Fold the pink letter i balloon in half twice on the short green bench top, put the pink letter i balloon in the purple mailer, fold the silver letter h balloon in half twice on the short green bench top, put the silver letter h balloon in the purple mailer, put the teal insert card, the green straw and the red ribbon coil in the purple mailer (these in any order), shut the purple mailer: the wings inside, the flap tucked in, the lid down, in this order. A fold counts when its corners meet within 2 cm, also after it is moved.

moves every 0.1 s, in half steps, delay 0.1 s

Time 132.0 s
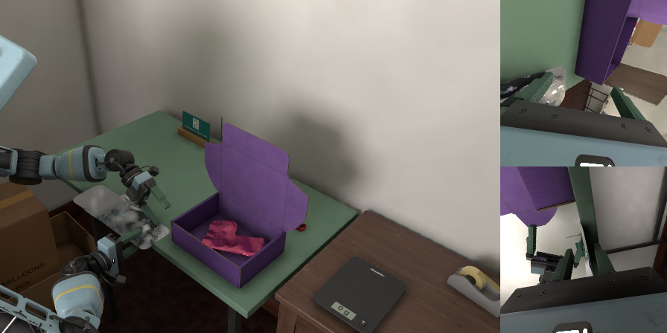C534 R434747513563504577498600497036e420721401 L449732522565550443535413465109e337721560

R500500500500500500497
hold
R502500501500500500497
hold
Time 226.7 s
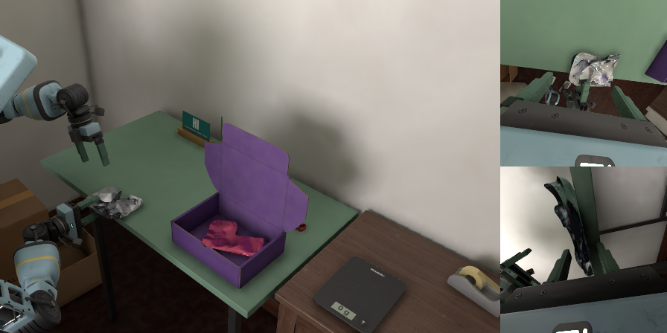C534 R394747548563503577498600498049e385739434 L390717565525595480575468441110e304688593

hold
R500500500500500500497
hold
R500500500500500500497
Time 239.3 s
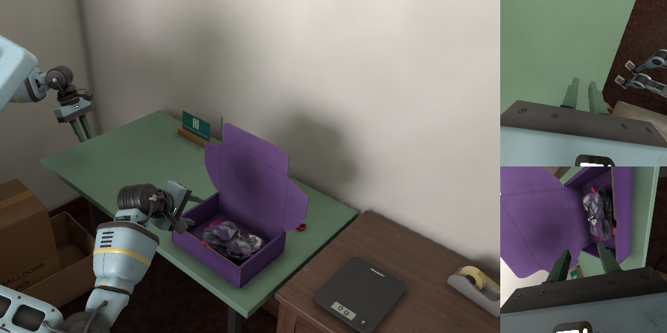C534 R474701485552562558459578453051e431700386 L374715596532593479444500417020e282681594

R441508422
R441508422498498504504
R442508425
R445506428499500502500
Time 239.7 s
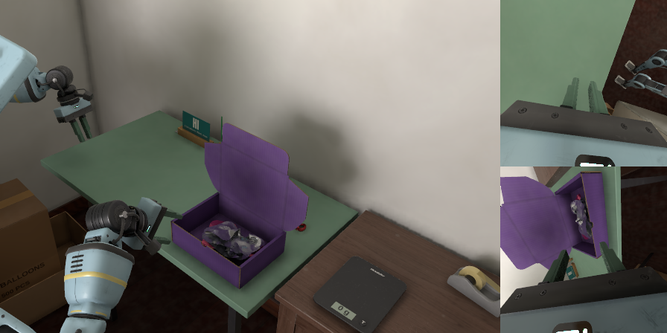C534 R460702467551563558458577452059e425698367 L374715596532593479444500417020e282681594

R454506442499500502500
R468504458
R482504477499500502500
hold
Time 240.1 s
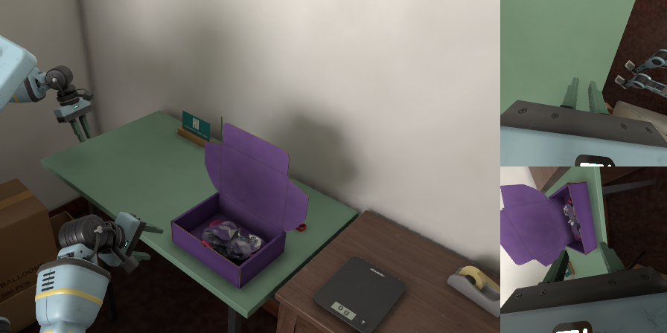C534 R453703459551564557458577452059e420694356 L374715596532593479444500417020e282681594

hold
hold
hold
R504496500501500498500
R510488503505500494500
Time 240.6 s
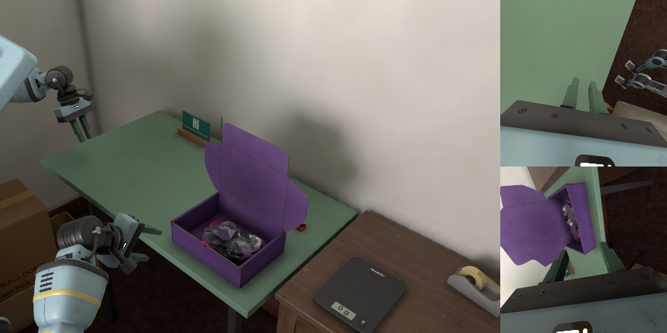C534 R454703459551564557458577452059e420694356 L374715596531593479444500417020e282681594

R517480507509502491500
R522474509513502489500e499496497
R526466511516500486500e497494496
R528458510518500482500e497496494
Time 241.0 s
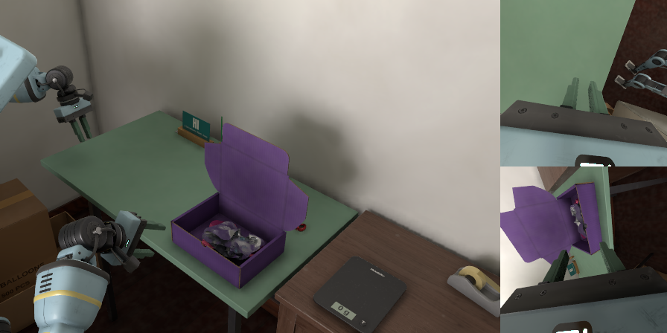C534 R459697461557554562464584460059e419694355 L374715596532593479444500417020e282681594

R533450510520500479500e496500495
R535442511523500474500e496500495
R533434510524498472500e497500494
R530428507524496467500e495500493
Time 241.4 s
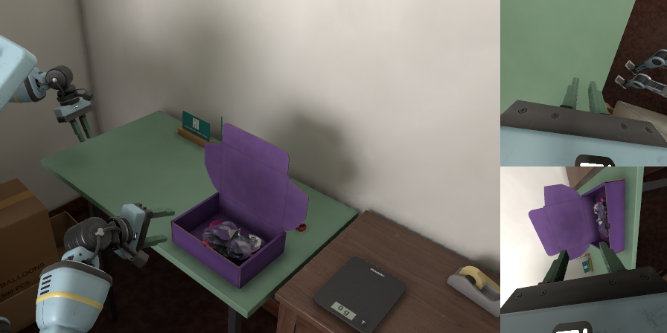C534 R466684463564531570481595475059e419693354 L374715596531593479444500417020e282681594

R528422503524496463500e493500492
R520420501523494460500e493500492
R511416501521490459500e495498493
R501418498519488456500e493500492
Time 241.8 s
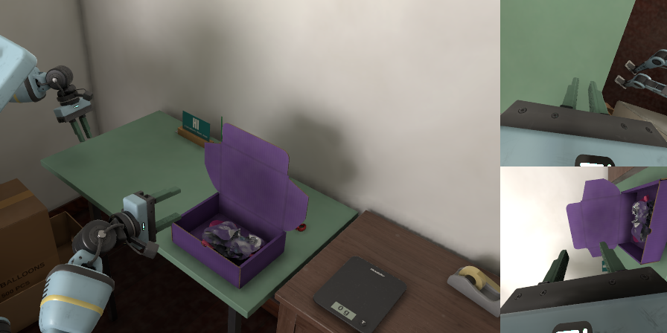C534 R470669464566503575507599489059e417693352 L374715596531593479444500417020e282681594

R493420496516486452500e493502492
R481428497512484452500e493502492
R472440497505480451500e491502491
R462452498500478448500e491500491 L500500500
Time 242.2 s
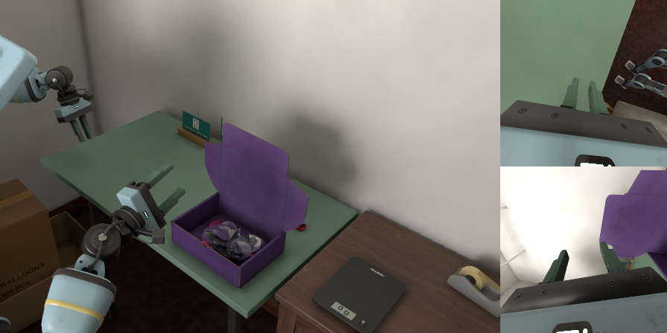C534 R468652463553474581542591502059e416693350 L374715596532593479444500417020e282681594

R457468500496478448500e493500492
R449482503490476450500
R448498504483476451500
R449512503478476450500e496500495
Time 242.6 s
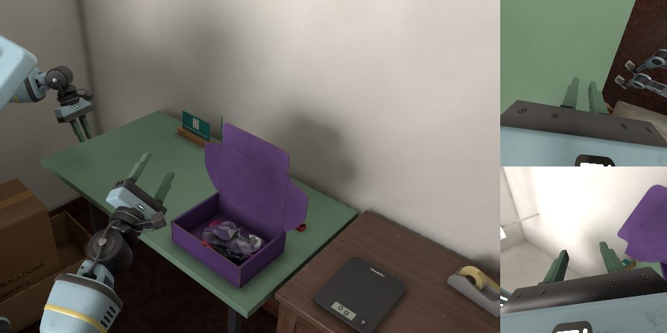C534 R457646464521465591576565507059e414692348 L374715596531593479444500417020e282681594

R452528502473476452500e498500499
R458546498466478457500e496504495
R470560493461482462500e497500496
R481572488458484464500e497498496
